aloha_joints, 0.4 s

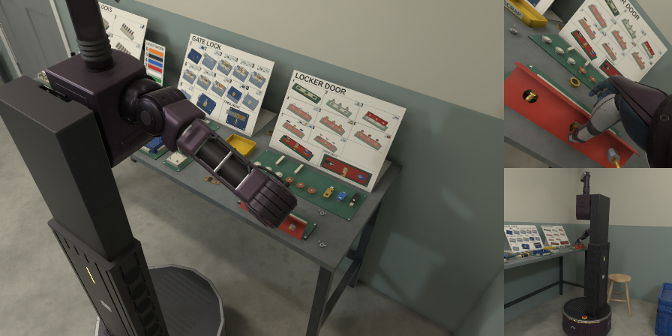R joints -13 74 -45 112 -30 -32 105, 329 -318 837, 17 4 -99, 99 0 17, 51, tips 13 -5 104, 13 81 104, 5 37 62, -8 34 56, -18 33 50. Torso joints 780. Base. Camera -411 -749 1803, 59 43 -68, 58 -81 0
[-0.228, 1.299, -0.791, 1.957, -0.524, -0.555, 1.841, 0.64, 0.013, -0.005, 0.104, 0.013, 0.081, 0.104, 0.005, 0.037, 0.062, -0.008, 0.034, 0.056, -0.018, 0.033, 0.050, 0.780, 0.000, 0.000, 0.000]

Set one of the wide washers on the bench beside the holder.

[0.199, 1.256, -1.001, 1.950, 0.045, -0.516, 1.233, 0.37, 0.013, 0.010, 0.095, 0.013, 0.071, 0.095, 0.005, 0.036, 0.062, -0.009, 0.034, 0.055, -0.018, 0.033, 0.050, 0.780, 0.000, 0.000, -0.001]
